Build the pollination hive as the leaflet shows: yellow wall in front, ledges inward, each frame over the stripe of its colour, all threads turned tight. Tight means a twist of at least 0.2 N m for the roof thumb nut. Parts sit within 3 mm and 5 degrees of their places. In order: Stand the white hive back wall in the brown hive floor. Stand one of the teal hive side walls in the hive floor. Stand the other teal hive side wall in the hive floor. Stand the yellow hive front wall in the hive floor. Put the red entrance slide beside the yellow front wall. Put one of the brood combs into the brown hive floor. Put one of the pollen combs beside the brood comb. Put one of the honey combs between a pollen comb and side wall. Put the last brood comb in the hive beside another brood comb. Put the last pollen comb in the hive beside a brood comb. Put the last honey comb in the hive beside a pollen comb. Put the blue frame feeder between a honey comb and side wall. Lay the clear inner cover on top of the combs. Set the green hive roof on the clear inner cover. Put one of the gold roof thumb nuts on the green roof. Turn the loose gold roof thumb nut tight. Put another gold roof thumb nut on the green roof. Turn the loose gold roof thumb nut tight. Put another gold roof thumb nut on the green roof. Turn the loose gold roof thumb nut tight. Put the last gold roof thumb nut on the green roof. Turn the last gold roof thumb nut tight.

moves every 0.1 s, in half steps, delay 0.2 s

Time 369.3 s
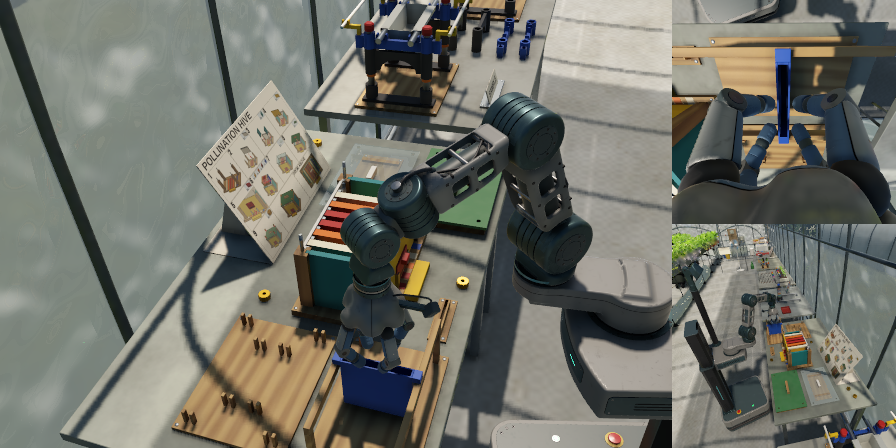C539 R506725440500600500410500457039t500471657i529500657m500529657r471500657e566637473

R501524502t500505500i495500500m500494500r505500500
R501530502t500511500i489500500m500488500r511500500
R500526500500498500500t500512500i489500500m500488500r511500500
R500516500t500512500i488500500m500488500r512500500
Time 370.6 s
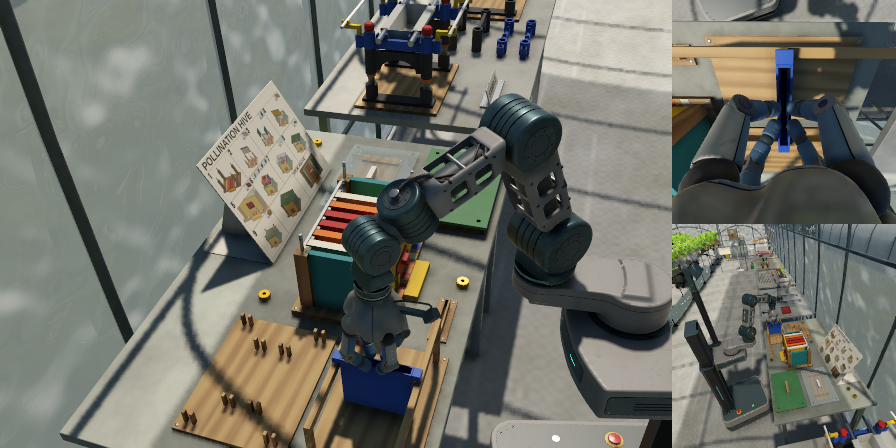C539 R506726441500600500410500456019t500481658i519500658m500519658r481500658e567637473

R499392513
R500396532
R501406549
R500418569
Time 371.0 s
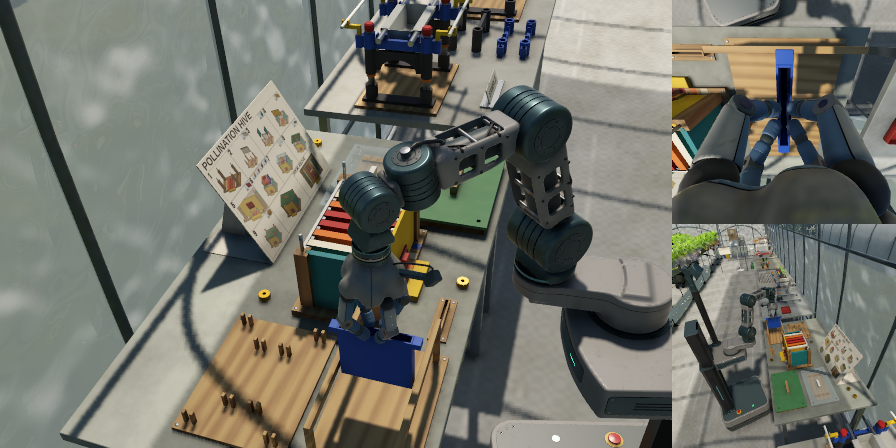C539 R506704443499600500410500456019t500481657i519500658m500519658r481500658e571635476

R500428584e514496523
R500442595e514496524
R501454597
R500464606
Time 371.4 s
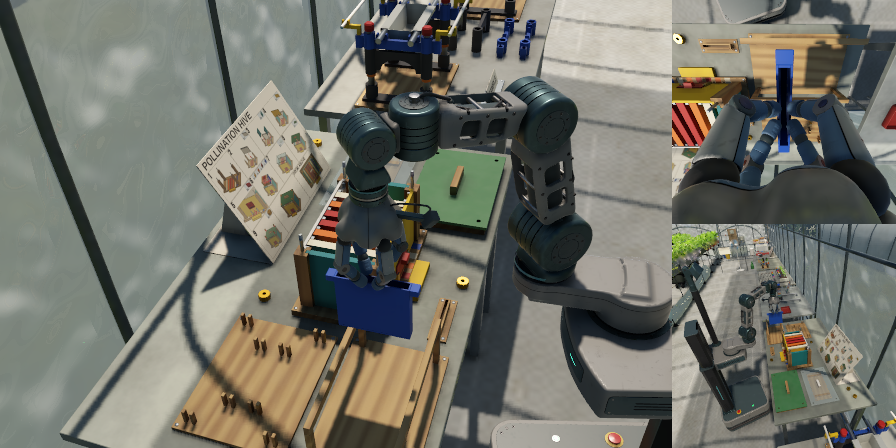C539 R506687458500600500410499456019t500481657i519500658m500519658r481500658e574634481

R499470608
R501476608
R501482608
R500486610
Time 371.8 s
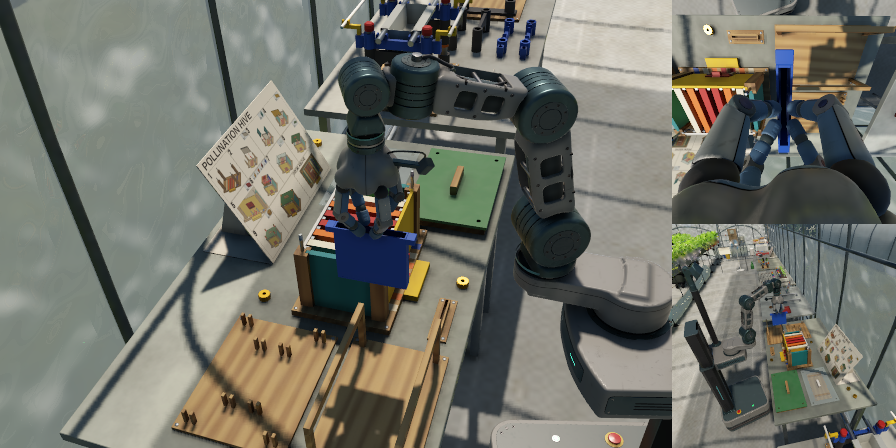C539 R506680480500600500410499456019t500481657i519500658m500519658r481500658e575634489

R500486610
R501488610
R501490610
R501498610
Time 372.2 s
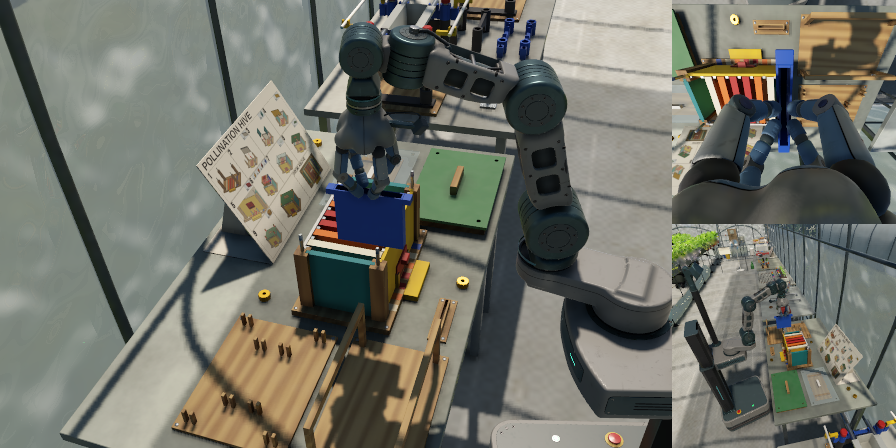C539 R506676504500600500410500456019t500481657i519500658m500519658r481500658e573635497

R501506610
R503514609
R505520608
R506528605
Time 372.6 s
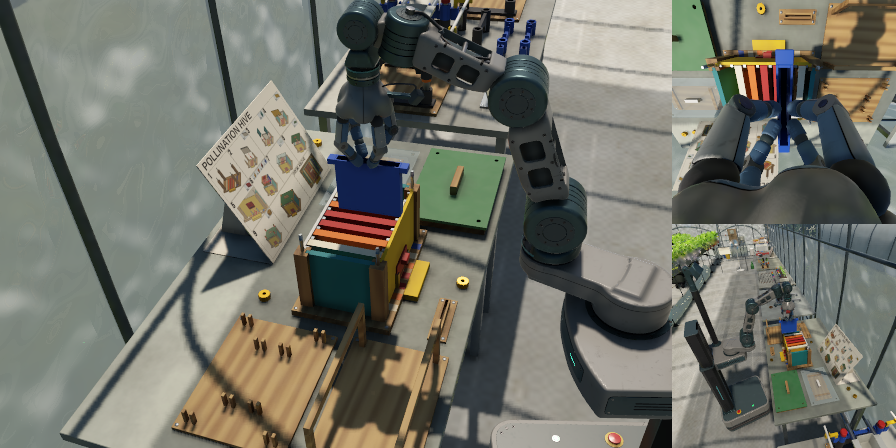C539 R506677527500600500410500456019t500481657i519500658m500519658r481500658e570638507

R507534603
R508536598
R507538592
R506534569
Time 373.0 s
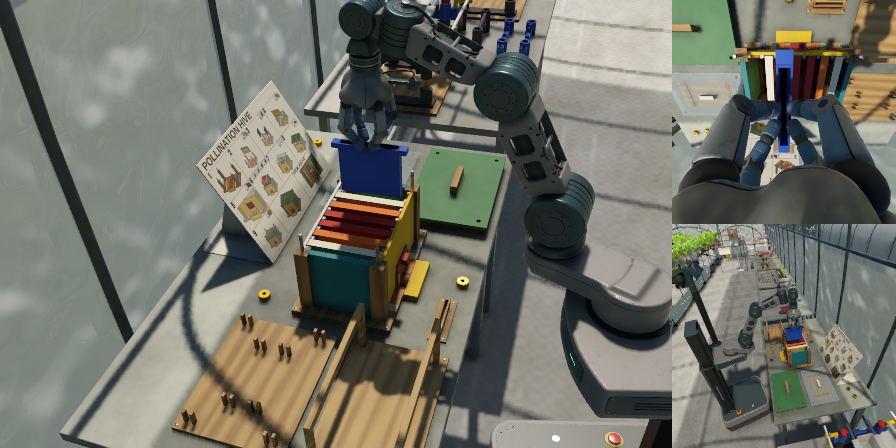C539 R508683549500600500410500456019t500481657i519500658m500519658r481500658e567642518

R504526542
R501514519
hold
hold
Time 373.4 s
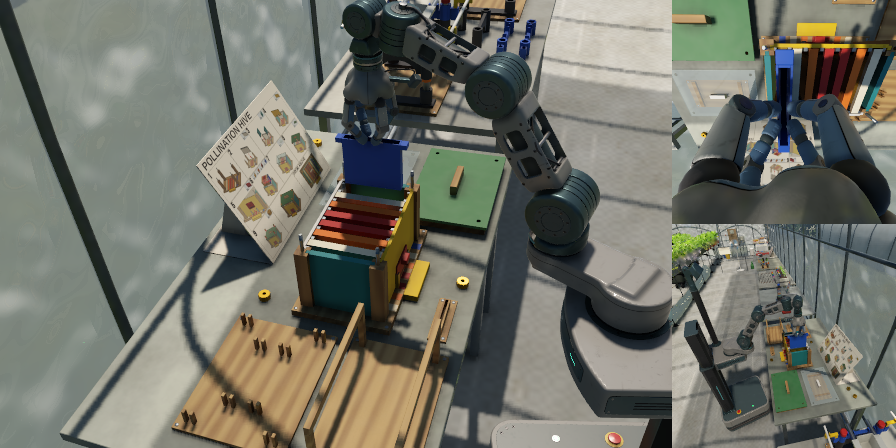C539 R509690562500600500410500456019t500481657i519500658m500519658r481500658e567645524

hold
hold
hold
R502514499
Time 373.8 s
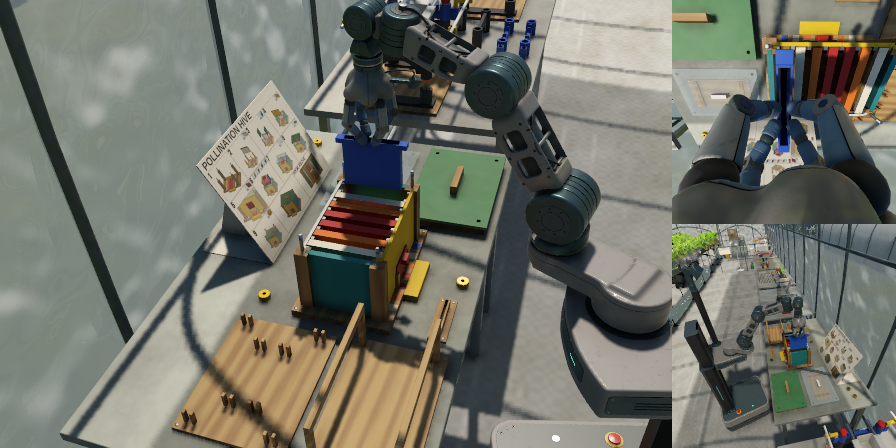C539 R509690563500600500410500456019t500481657i519500658m500519658r481500658e567645524

R502530499
R500552500
R500570500e515496505
R500580500
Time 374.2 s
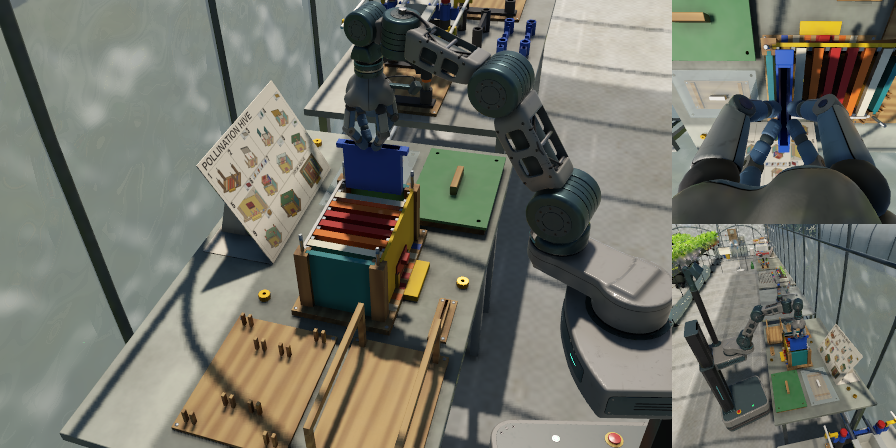C539 R509696563500600500410500456019t500481657i519500658m500519658r481500658e568643523

R500582500
R499578498
R500572500
R503554501
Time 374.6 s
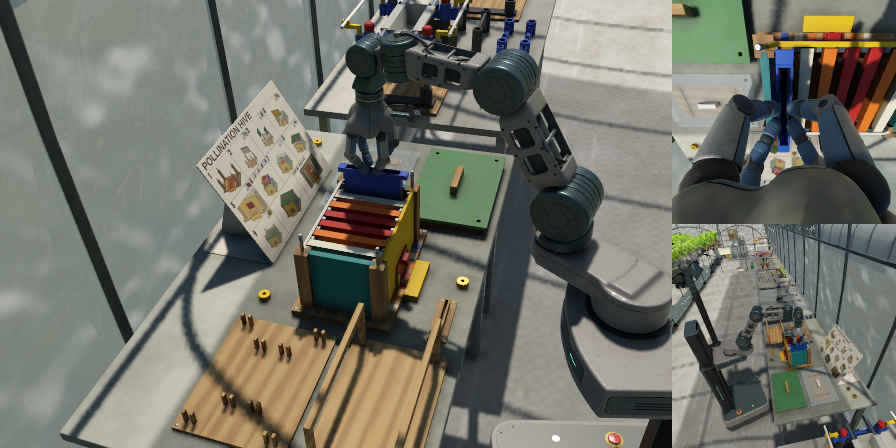C539 R509714562500600500410500456019t500481657i519500658m500519658r481500658e570644524

R502536499m500457466r542500467
R499522498t500522486i467500477m500466476r533500477
R500518500t500506495i488500492m500487491r512500492
R500514500t500494500i504500499m500504499r495500499
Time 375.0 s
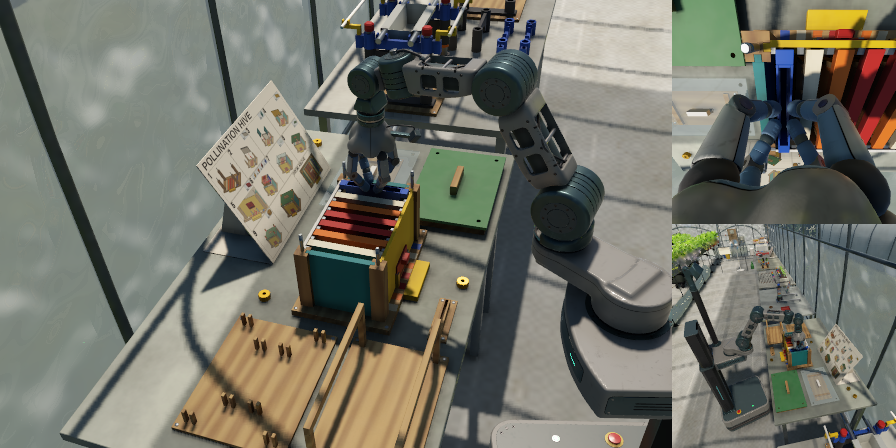C539 R509722562499600500410500456018t500482657i520500658m500519658r481500658e570644525

Rt500492501i506500500m500506499r493500500
Rt500492502i507500501m500508501r492500501
Rt500496501i505500501m500506501r495500501
Ri502500500m500502500
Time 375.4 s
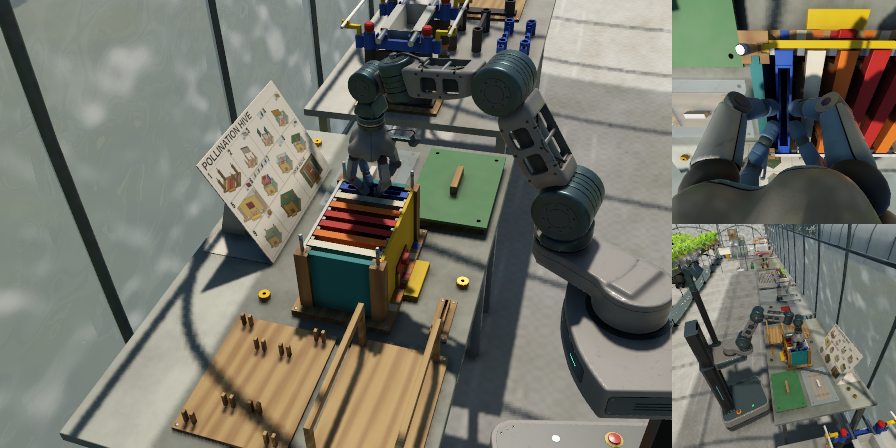C539 R509724562500600500410500456028t500476657i524500657m500524657r476500657e569644525

Rt500497501
R501500502t500493501i504500500m500505500r494500501
R501488502t500492501m500504500r493500501
R501474502t500491501r492500501
R501450502r496500500
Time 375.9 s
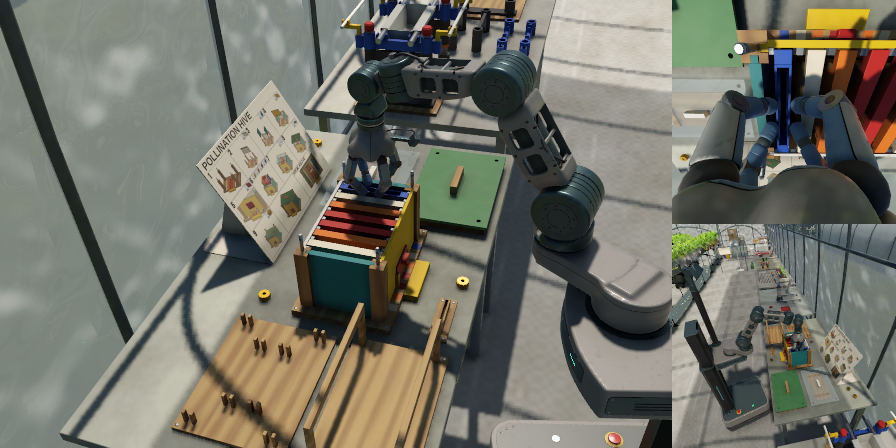C539 R509723562500600500410500456037t500472657i528500657m500528657r472500657e569644525

R500432500t500500499r500500499
R499422498t500503499
R500426500r502500500
R500444500t500502500
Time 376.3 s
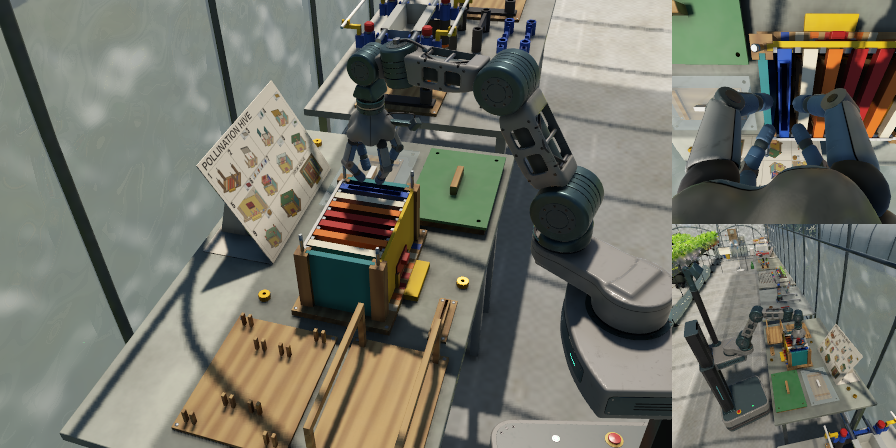C539 R509710563499600500410500456042t500468657i529500657m500529657r469500657e570643524

R499464498
R499482498
hold
R501500502
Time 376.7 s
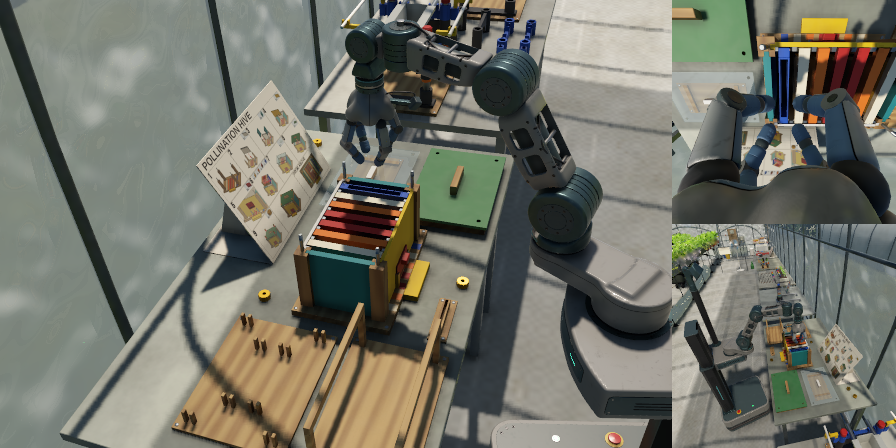C539 R509701562500600500410500456040t500470657i529500657m500529657r470500658e570643524

hold
B499500499
B494500492
B484500478
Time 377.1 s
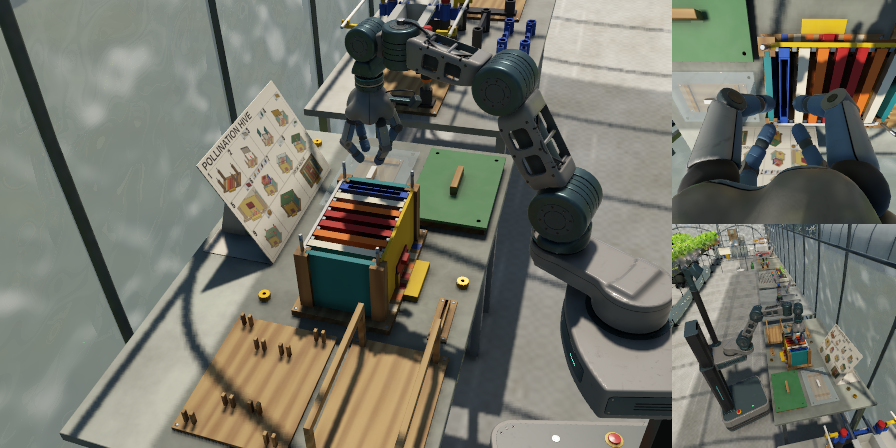C539 R509701563500600500410500456040t500470657i529500657m500529657r470500658e570643524

B472501462
R506498504 B462502448
R506498504 B454503439
B450503434
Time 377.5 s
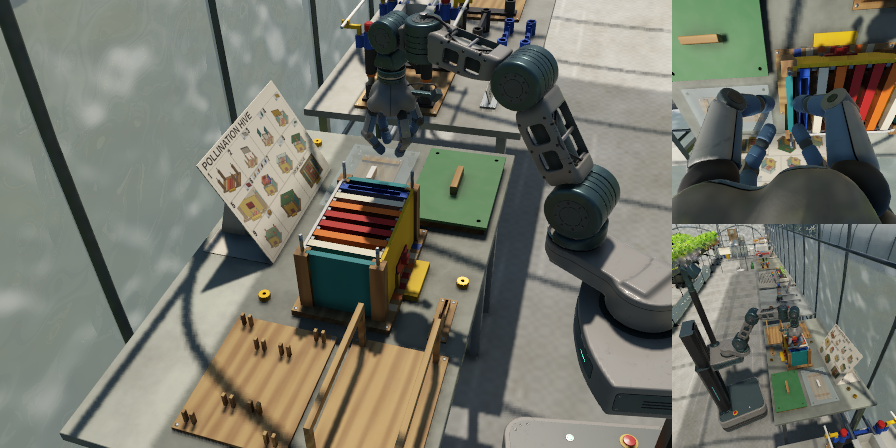C539 R531701575500600500406500466040t500470657i529500657m500529657r470500658e587643530

B448503433
B448503434
B451503438
B458502445
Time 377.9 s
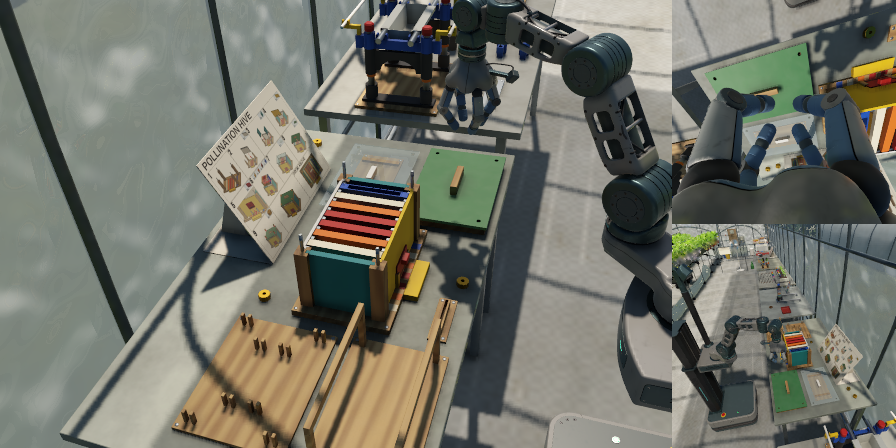C539 R577701592500600500401500486040t500470657i529500657m500529657r470500658e623643536

B467502457
B477501470
R496500500 B488501486
R493500499 B500500496
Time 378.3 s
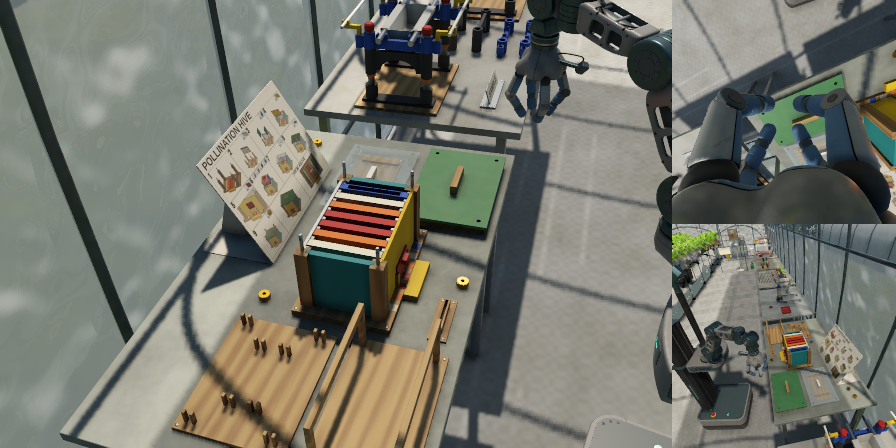C539 R611701598500600500400500500040t500470657i529500657m500529657r470500658e647643537

B514500494
B527500485
B539499475
R501502502 B548499468
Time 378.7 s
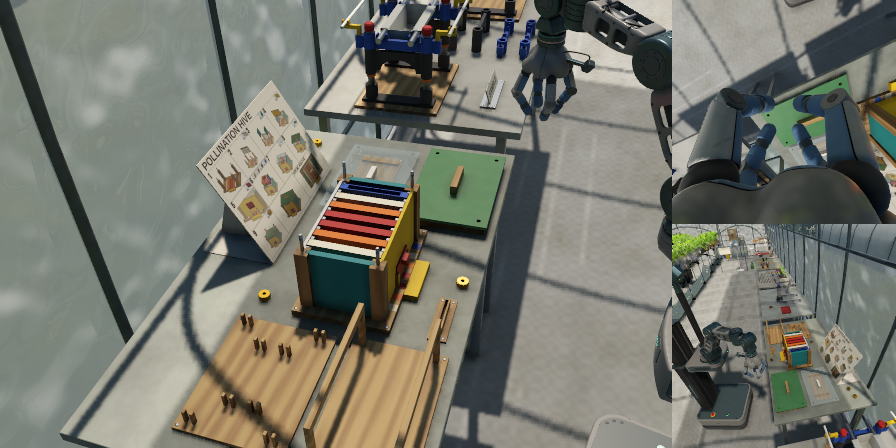C539 R608700602500600500400500502040t500470657i529500657m500529657r470500658e644643540

B555498466
B560498465
R501500502 B561498465
B559498467
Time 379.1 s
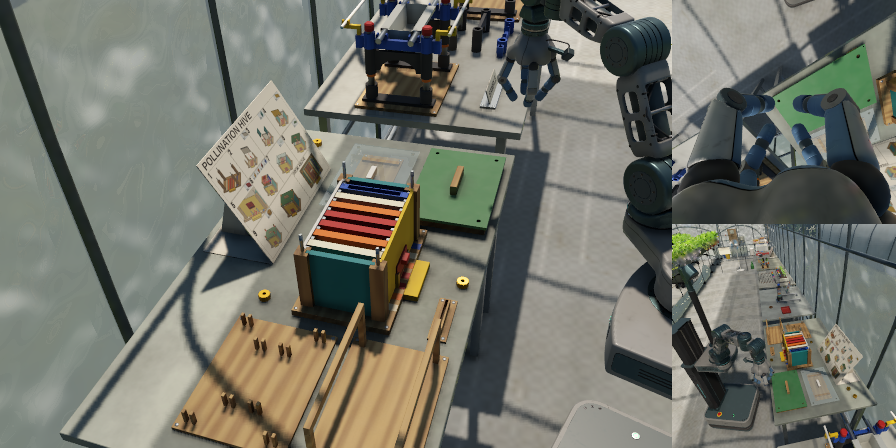C539 R603701622500600500401500512040t500470657i529500657m500529657r470500658e633643557

B554498470
B546499475
B536499481
R501498497 B524500487
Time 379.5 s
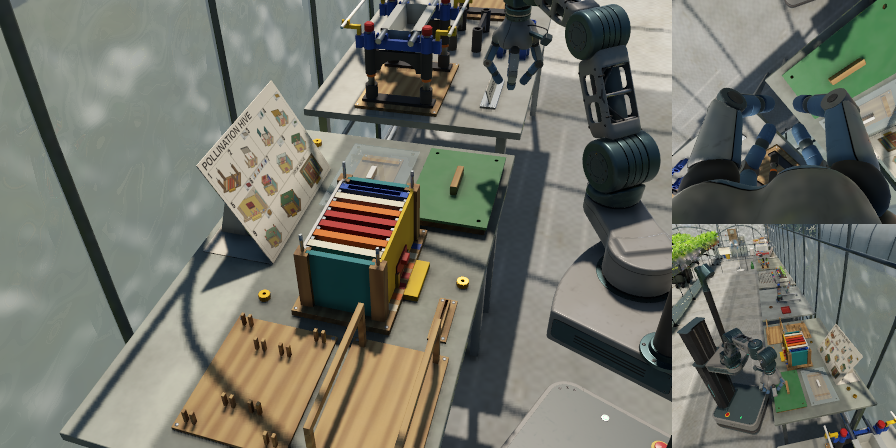C539 R599701643500600500402500522040t500470657i529500657m500529657r470500658e622643575

R501498497 B511500494
hold
hold
hold
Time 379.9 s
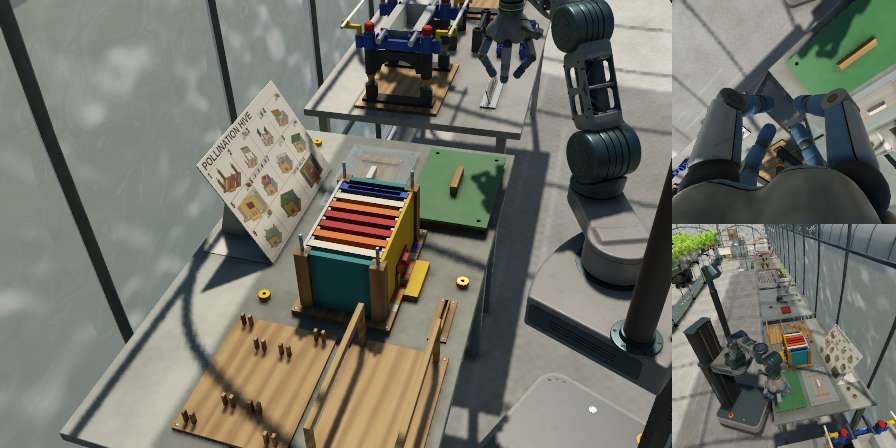C539 R598701649500600500403500524040t500470657i529500657m500529657r470500658e619643580

hold
R484508498500496500500
R464516495500490500500
R435530494500482500500
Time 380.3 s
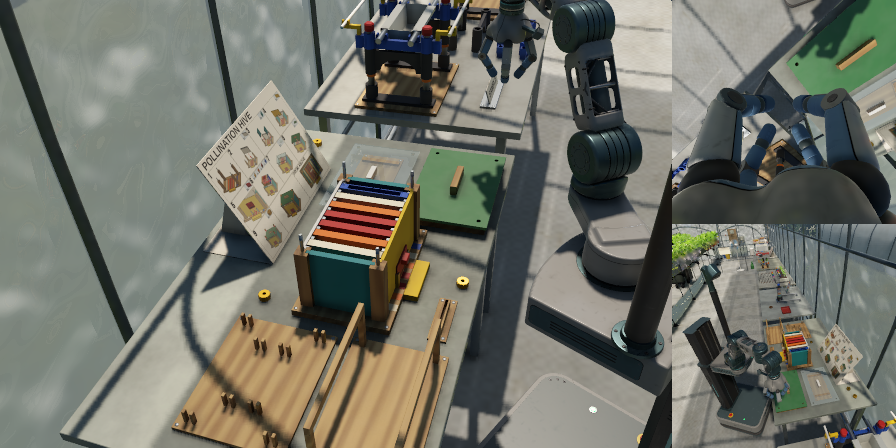C539 R597701648500600500403500523040t500470657i529500657m500529657r470500658e619643580

R416540491500476500500
R403546485500474500500
R402550482500476500500
R403552479500478500500
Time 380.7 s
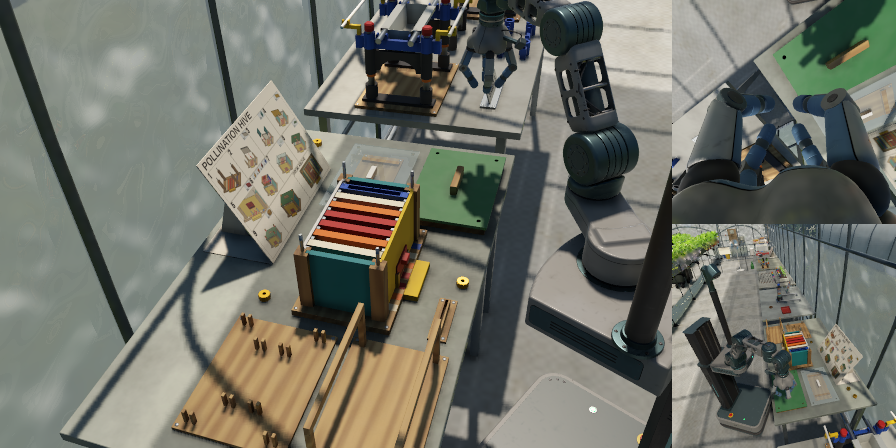C539 R581709646500600500400500507040t500470657i529500657m500529657r470500658e611645581

R405550478500480500500
R404550476500480500500
R404552476501480502500
R402552477501480502500
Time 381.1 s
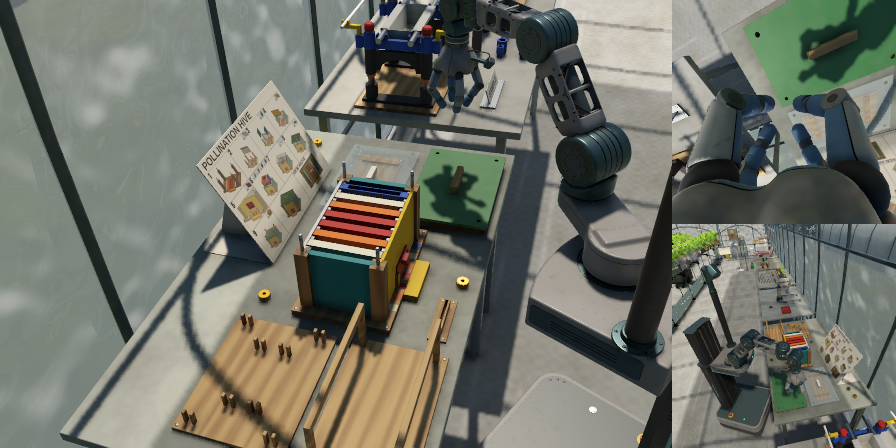C539 R560720642500600499400500492040t500470657i529500657m500529657r470500658e599649582

R402550477501480502500
R402552477502480499500
R404552476502480499500
R404552476500480500500
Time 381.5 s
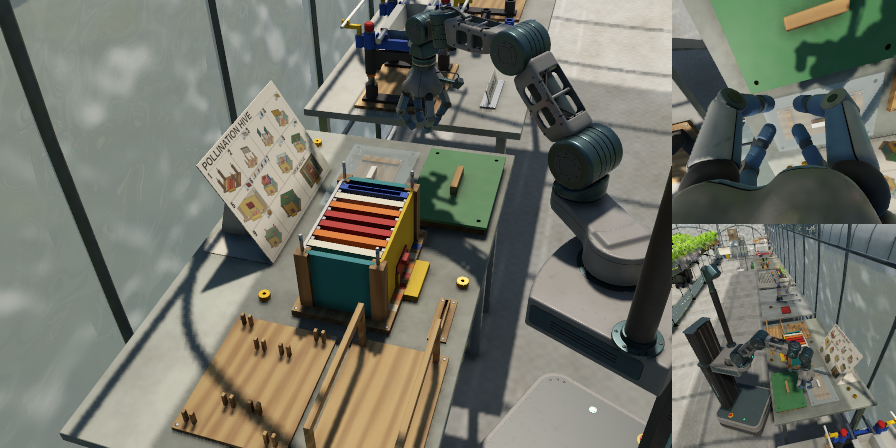C539 R539731637500600500403500477040t500470657i529500657m500529657r470500658e585657583

R405552478501480502500
R407552479501480502500
R414550481501482502500
R435542483501486502500
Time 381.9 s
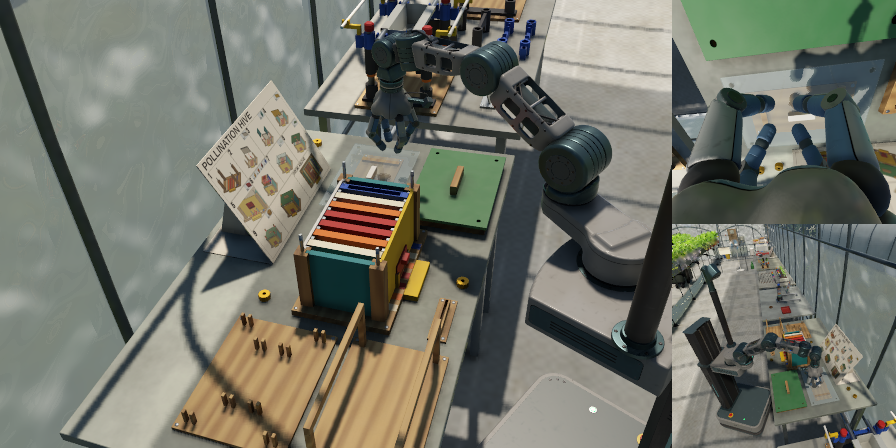C539 R519742632500600500407500463040t500470657i529500657m500529657r470500658e570669582

R459532489501492502500
R481514497
R494504500
hold
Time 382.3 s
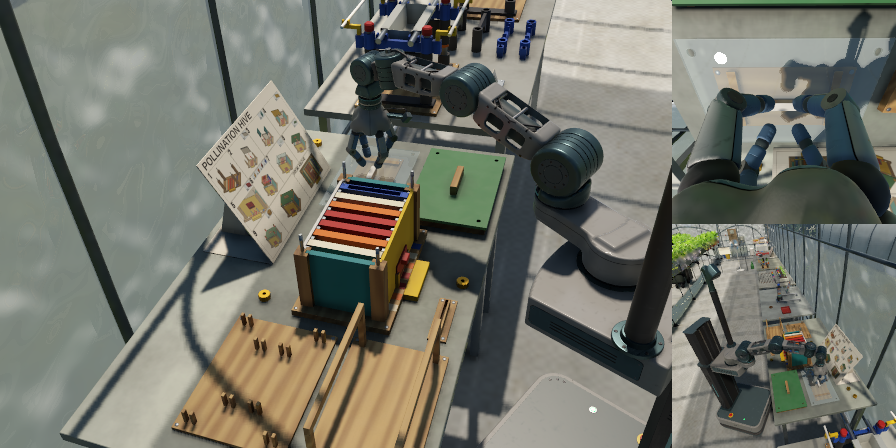C539 R509749630500600500410500456040t500470657i529500657m500529657r470500658e562678582

hold
R498512501
R498524501
R500534500
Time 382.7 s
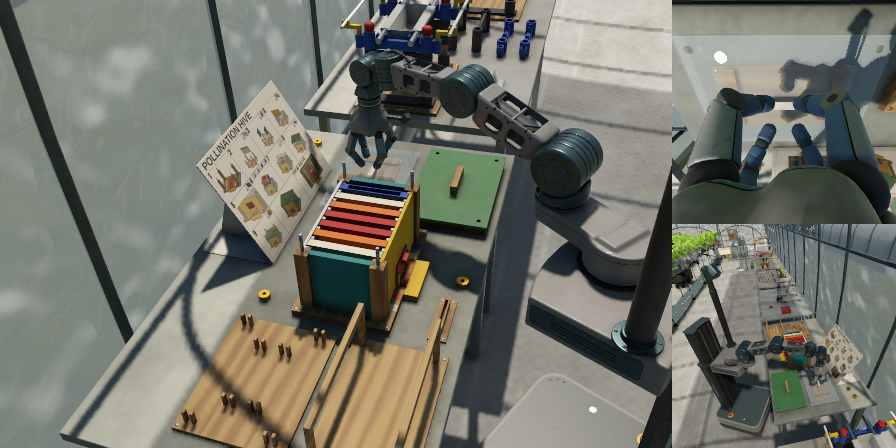C539 R509750630500600500410500456040t500470657i529500657m500529657r470500658e562678582

R500536500t500505500i494500500m500495500r506500500
R501534502t500511500i488500500m500488500r512500500
R499528503t500511500i488500500r512500500
R500516500t500512500i488500500m500488500r513500500
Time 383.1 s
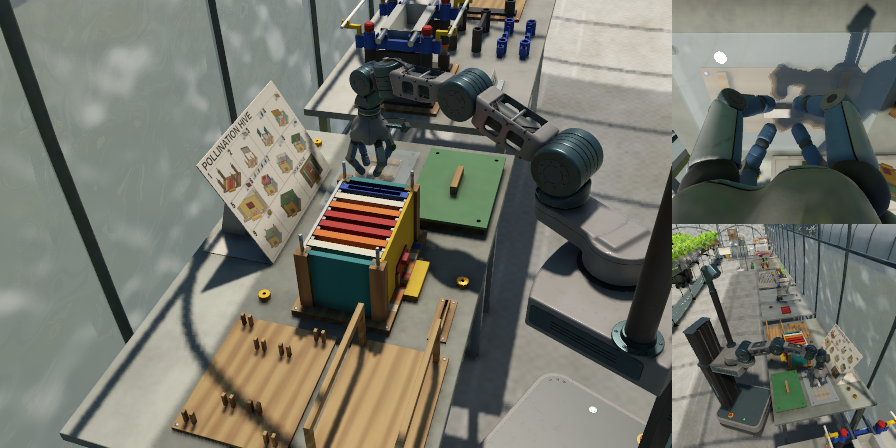C539 R509757630500600500410500456032t500475657i525500658m500526657r475500658e562681582

Rt500504498i492500496m500493497r508500496
Rt500515490i475500484m500476485r525500484
Rt500525482i461500470m500462471r539500470
R500504500t500527481i459500467m500459468r542500467
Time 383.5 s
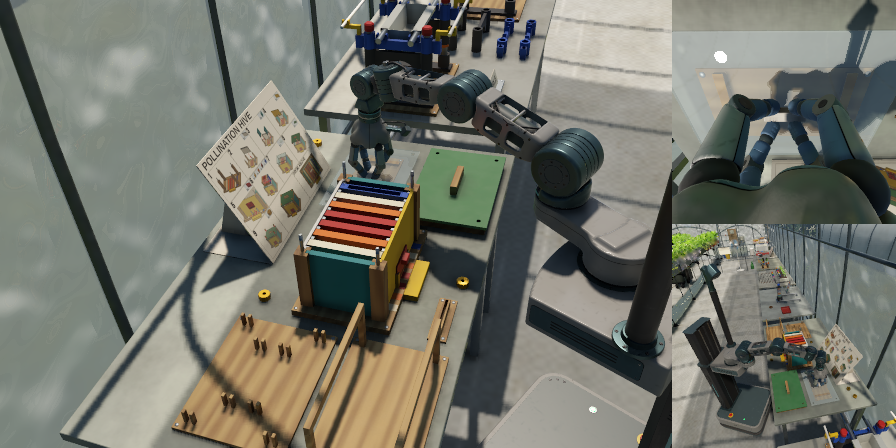C539 R509759630499600500410499457023t500479657i521500658m500521658r479500658e562681582

R500486500t500526483i460500469m500461470r540500469
R500466500t500525484i460500470
R501432497502498499500
R506406493
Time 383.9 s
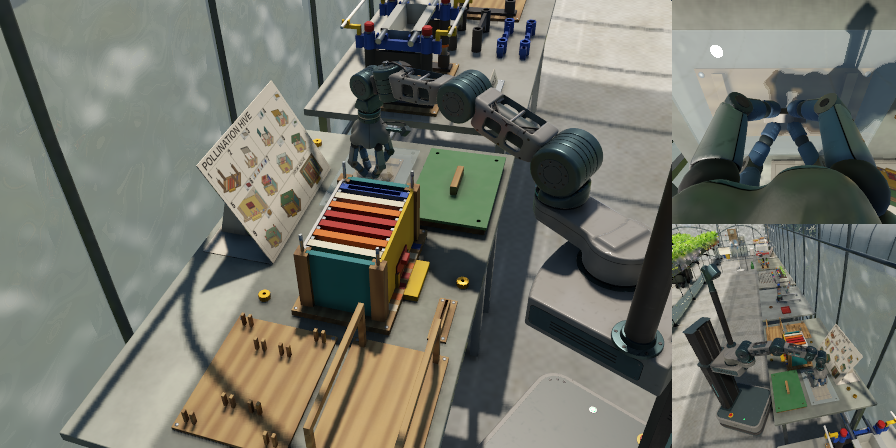C539 R509756630500600500410499456020t500481655i520500657m500520657r480500657e562680582

R508394488500496500500
R514394486500494500500e516462491
R516394481499492498500e518462486
R519396473499492498500e517458482
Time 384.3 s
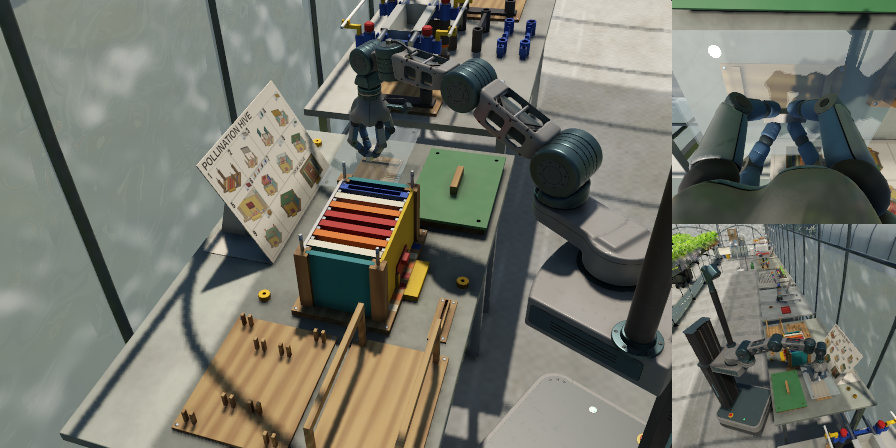C539 R510736628500600501411500454020t500480655i520500657m500520657r480500657e564671580

R517398463500492500500
R517404452500492500500
R513408443499492498500
R509416432499494498500
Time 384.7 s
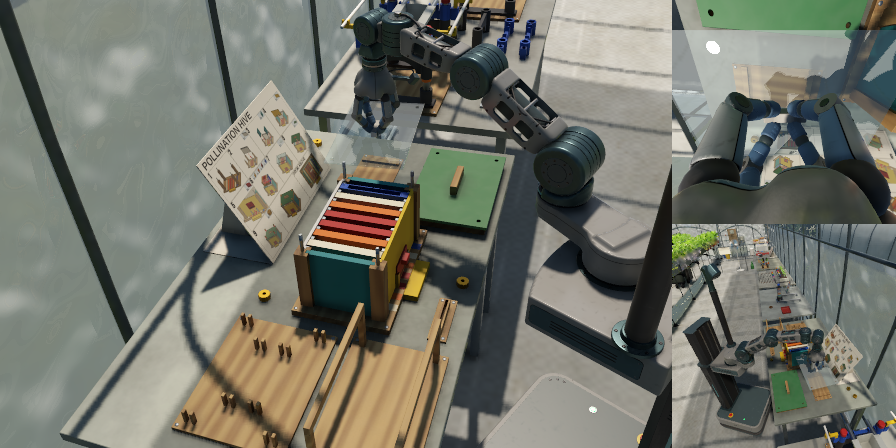C539 R514714621499600500414500449020t500480655i520500657m500520657r480500657e569660575

R500432420499496498500
R493444408
R487460399
R482472397
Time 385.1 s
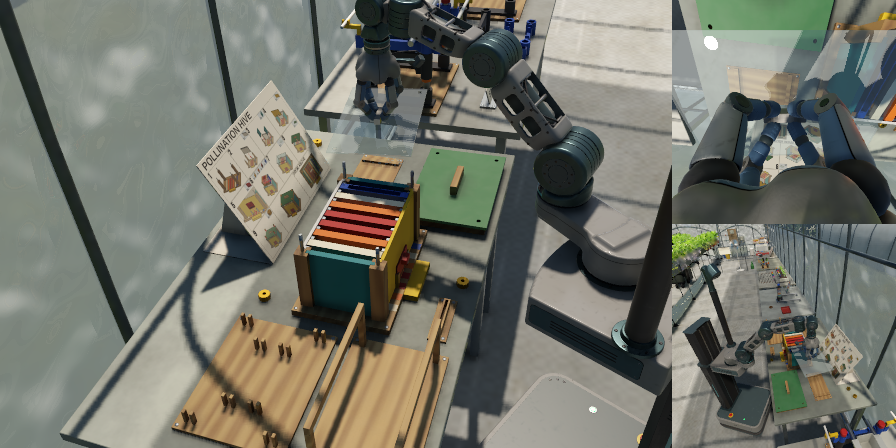C539 R514699604500600500416500446020t500480655i520500657m500520657r480500657e573650565

R479482396498504501500
R477488395498506501500
R474490394500506500500
R475490396500506500500
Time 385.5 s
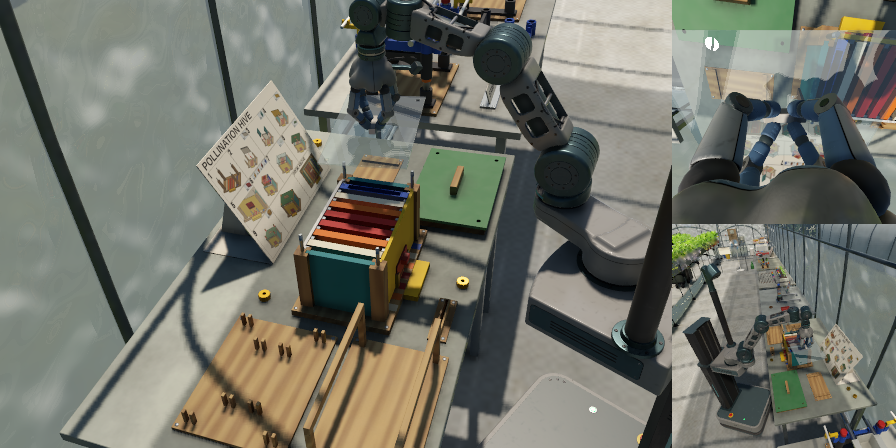C539 R510695582500600500415500448020t500481655i520500657m500520657r480500657e575644554

R477492395500506500500t500524486m500461470
R480494394500506500500
R481504395500506500500
R483516399499506498500
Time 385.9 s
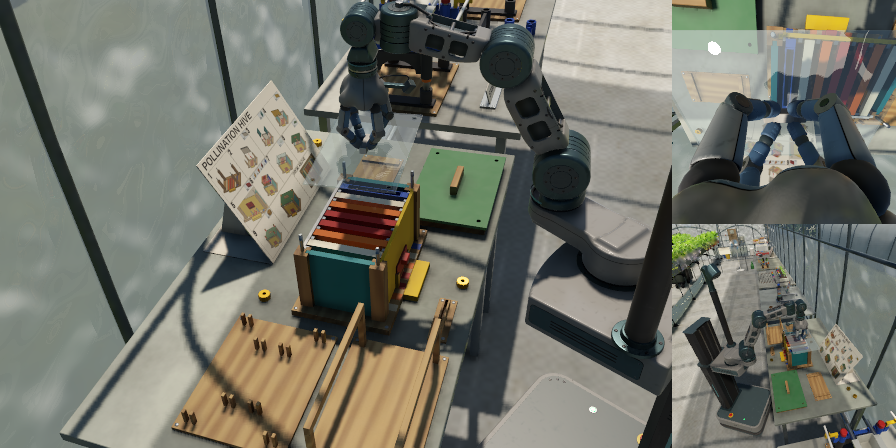C539 R505694560500600500412500452020t500480656i520500657m500520657r480500657e575641544

R483534410499506498500e493494455
R484548424500506500500e494494464
R491548452
R498538479
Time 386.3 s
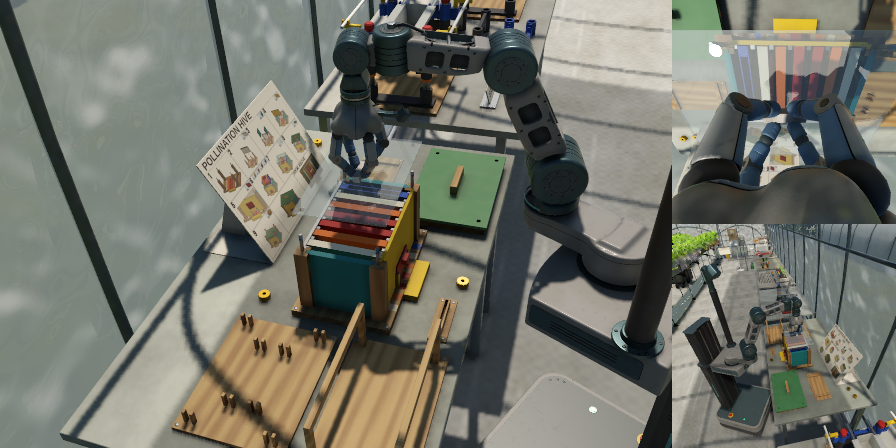C539 R501701540500600500410500456020t500480656i520500657m500520657r480500657e573639535

R501522497
hold
hold
hold
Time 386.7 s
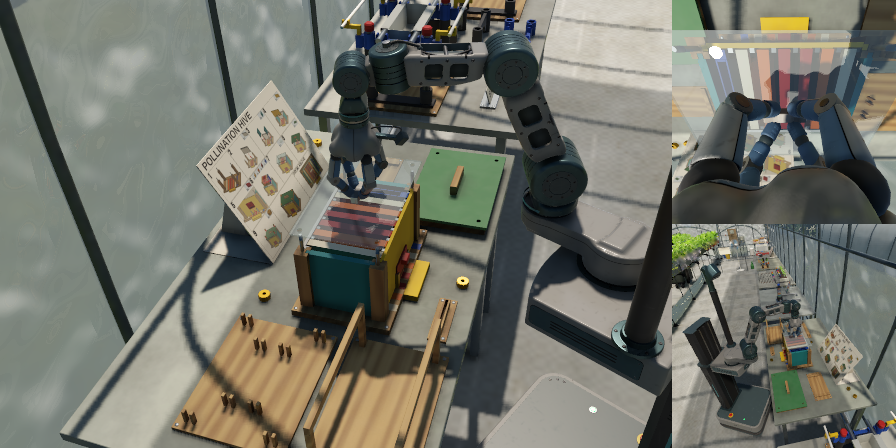C539 R501707538500600500410500457020t500480656i520500657m500520657r480500657e573639534

hold
R500502500
R500508500
R500510500
